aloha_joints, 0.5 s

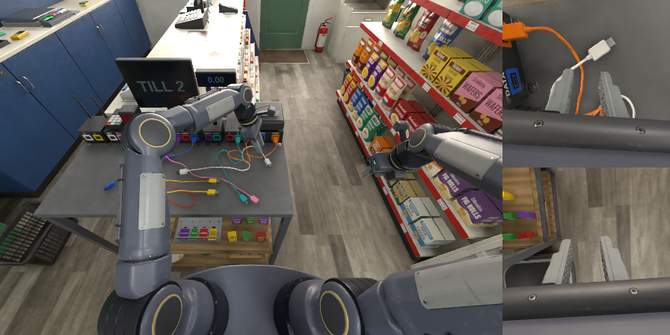R joints -3 1 -26 110 -13 43 -19, 415 -383 1010, 34 0 -94, 1 -100 0, 31. L joints -8 61 27 54 -23 74 -72, 588 -36 955, -8 -33 -94, -97 24 0, 29. Torso joints 498. Base. Head 0 52. Camera 49 -1 1505, 62 0 -79, 0 -100 0
[-0.140, 1.069, 0.472, 0.944, -0.405, 1.288, -1.265, 0.26, -0.057, 0.025, -0.451, 1.923, -0.226, 0.748, -0.331, 0.28, 0.498, 0.000, 0.000, 0.000, -0.002, 0.902]

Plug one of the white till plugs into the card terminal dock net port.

[-0.243, 1.242, 0.539, 0.669, -0.475, 1.595, -1.790, 0.29, -0.057, 0.024, -0.451, 1.923, -0.226, 0.748, -0.331, 0.28, 0.498, 0.000, 0.000, 0.000, -0.003, 0.899]
